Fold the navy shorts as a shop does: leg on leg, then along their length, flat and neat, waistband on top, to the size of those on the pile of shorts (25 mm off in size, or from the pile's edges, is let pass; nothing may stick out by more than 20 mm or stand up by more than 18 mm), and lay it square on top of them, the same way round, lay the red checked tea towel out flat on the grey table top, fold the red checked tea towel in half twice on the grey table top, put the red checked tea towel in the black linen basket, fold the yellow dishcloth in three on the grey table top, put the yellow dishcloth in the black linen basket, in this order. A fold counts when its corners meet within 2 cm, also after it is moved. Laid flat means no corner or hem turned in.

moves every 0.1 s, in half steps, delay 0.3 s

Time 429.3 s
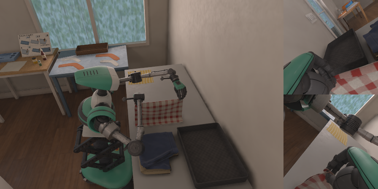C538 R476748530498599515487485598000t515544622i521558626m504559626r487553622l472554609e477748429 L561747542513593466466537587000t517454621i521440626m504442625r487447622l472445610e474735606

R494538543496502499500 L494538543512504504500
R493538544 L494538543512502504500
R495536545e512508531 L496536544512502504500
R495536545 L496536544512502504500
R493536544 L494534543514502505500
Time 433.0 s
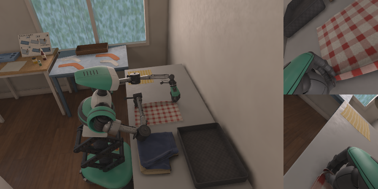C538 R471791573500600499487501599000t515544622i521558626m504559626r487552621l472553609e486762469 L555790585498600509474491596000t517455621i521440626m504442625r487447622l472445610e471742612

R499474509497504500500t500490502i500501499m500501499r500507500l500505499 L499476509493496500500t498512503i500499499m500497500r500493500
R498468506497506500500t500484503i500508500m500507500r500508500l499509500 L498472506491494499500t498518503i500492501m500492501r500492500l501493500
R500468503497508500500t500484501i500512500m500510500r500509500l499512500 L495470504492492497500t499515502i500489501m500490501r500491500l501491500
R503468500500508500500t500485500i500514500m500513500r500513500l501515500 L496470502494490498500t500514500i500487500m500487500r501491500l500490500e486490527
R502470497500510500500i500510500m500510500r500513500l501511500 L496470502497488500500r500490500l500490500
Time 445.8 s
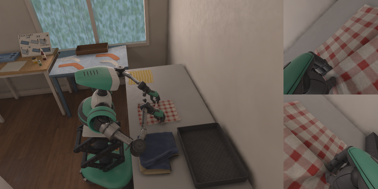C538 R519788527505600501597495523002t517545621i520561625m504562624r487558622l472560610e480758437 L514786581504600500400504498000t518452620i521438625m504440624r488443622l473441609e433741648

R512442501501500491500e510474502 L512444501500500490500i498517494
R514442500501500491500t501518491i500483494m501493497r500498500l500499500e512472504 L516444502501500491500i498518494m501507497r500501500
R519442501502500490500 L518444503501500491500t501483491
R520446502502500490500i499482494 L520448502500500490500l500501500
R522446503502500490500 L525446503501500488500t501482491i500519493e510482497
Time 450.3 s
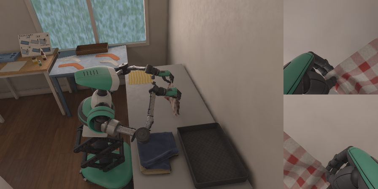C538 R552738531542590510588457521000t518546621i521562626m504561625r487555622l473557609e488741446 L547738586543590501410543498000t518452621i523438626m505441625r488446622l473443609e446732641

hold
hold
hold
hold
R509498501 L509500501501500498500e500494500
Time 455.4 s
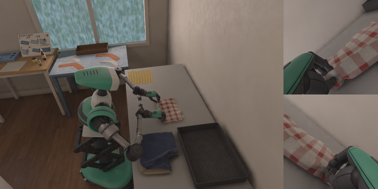C538 R524789527541591509588458521000t518546621i521562626m504561625r487555622l473557609e473764432 L517787582542591501409542498000t518453621i522438626m504440625r488444622l472442609e424746650

L518454498501526513500t500507500r500493500
L524458497502528511500t500498500i500501500m500500501r500498500l500498500
L530468492501528508500t500500501i500499500m500498500r500497500l500497500e523484495
L539480486503528507500t500501500
L545488481502526504500
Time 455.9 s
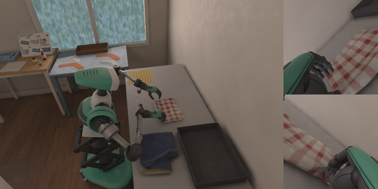C538 R524789527541591509588458521000t518546621i521562626m504561625r487555622l473557609e473764432 L518774581530595495406530518042t515482624i521425625m504426625r488426622l472423609e423739651

L546494476500524503500
L547494475500522503500
L546494473500520503500
L544496472502518501500
L542496471502518501500
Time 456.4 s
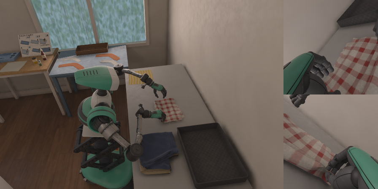C538 R524789527541591509588458521000t518546621i521562626m504561625r487555622l473557609e473764432 L529770576523597490412525540043t515483624i521424625m504424625r487424622l472421609e435739647

L542496471502518501500
L544498470502518501500
L544498470502518501500
L542498468502518501500t500501500i500498500m500499500r500499500l500499500
L540498467502516501500e545494461
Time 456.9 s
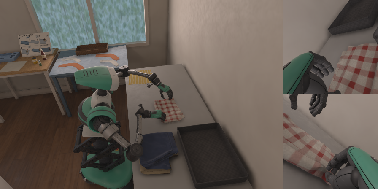C538 R524789527541591509588458521000t518546621i521562626m504561625r487555622l473557609e473764432 L540769570519597488419523554043t515483624i521424625m504424625r488423622l472421609e445740641

L540500467500514500500
L540500467500512500500
L539504466498510499500
L537506465500508497500
L535508464500508497500
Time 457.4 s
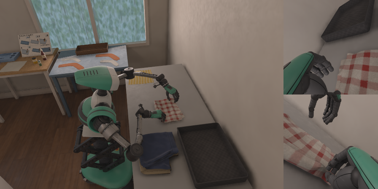C538 R524789527541591509588458521000t518546621i521562626m504561625r487555622l473557609e473764432 L551769561515598486428521567045t515483624i521423625m504423625r487423622l472420609e458740631

L535510464498508499500
L535512464498508499500
L534514463500506497500
L534514463500506497500
L531516463500508497500
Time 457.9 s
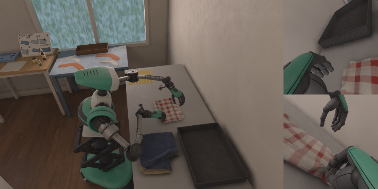C538 R524789527541591509588458521000t518546621i521562626m504561625r487555622l473557609e473764432 L562771551514598483435522573046t515483624i521422625m504423625r487423622l472420609e469742615

L531516463498508499500
L531518463498508499500
L529518462500506497500
L523516467500506497500
L517512475
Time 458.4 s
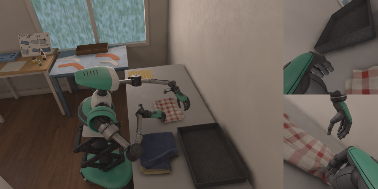C538 R524789527541591509588458521000t518546621i521562626m504561625r487555622l473557609e473764432 L570775542514597481440523577046t515483624i521422625m504423625r487423622l472420609e474742603

L510506485501502498500
hold
hold
hold
L500512497
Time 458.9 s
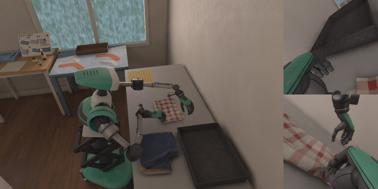C538 R524789527541591509588458521000t518546621i521562626m504561625r487555622l473557609e473764432 L576780534514597480444524579046t515483624i521422625m504423625r487423622l472420609e478741587

L499524492
L498528489
L500528490
L500528490
L499524492
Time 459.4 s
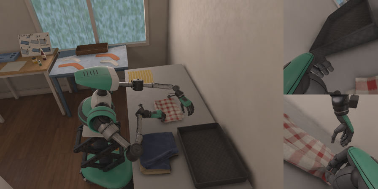C538 R524789527541591509588458521000t518546621i521562626m504561625r487555622l473557609e473764432 L576783533514597481444524579046t515483624i521422625m504423625r487423622l472420609e477743586

L499514494
hold
hold
hold
hold
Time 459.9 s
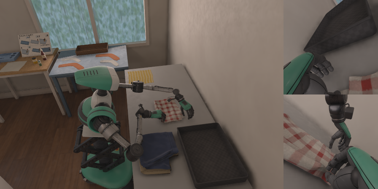C538 R524789527541591509588458521000t518546621i521562626m504561625r487555622l473557609e473764432 L576789531514597481444524579046t515483624i521422625m504423625r487423622l472420609e477745584

hold
L500500500
L500502500
hold
L498502499
L500502500
L500502500
L501502498
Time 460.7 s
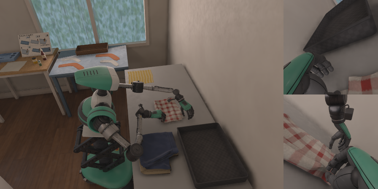C538 R524789527541591509588458521000t518546621i521562626m504561625r487555622l473557609e473764432 L576789531514597481444524579046t515483624i521422625m504423625r487423622l472420609e477745583

hold
L500502500
hold
Lt501501500
L500504500
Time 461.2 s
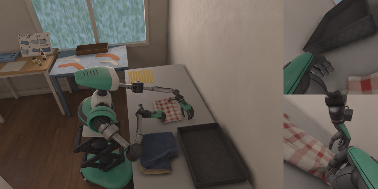C538 R524789527541591509588458521000t518546621i521562626m504561625r487555622l473557609e473764432 L576790531514597481444524579046t515483624i521422625m504423625r487423622l472420609e477745582

hold
Lt501501501
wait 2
L498504499
L498504496t501502500
L496502495
L496502492
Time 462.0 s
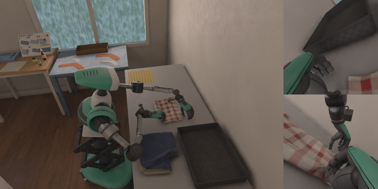C538 R524789527541591509588458521000t518546621i521562626m504561625r487555622l473557609e473764432 L576790531514597481444524579045t515483625i521422625m504423625r487423622l472420609e477745582

L497502490
L496502488
L495502487
L496502488t502501500
L497500490
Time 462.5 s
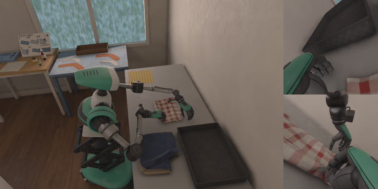C538 R524789527541591509588458521000t518546621i521562626m504561625r487555622l473557609e473764432 L575790530514597481444524579046t514484624i521422625m504423625r487423622l472420609e477745583

L498500489t502500500
L498500489
L499500487
L499500487
L498500489
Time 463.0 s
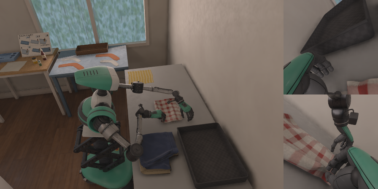C538 R524789527541591509588458521000t518546621i521562626m504561625r487555622l473557609e473764432 L574790527514597481444524579047t515485624i521422625m504423625r487423622l472420609e477746582

L500500490t500499500
L500500493
L499500494
Lt500499500
L500500500
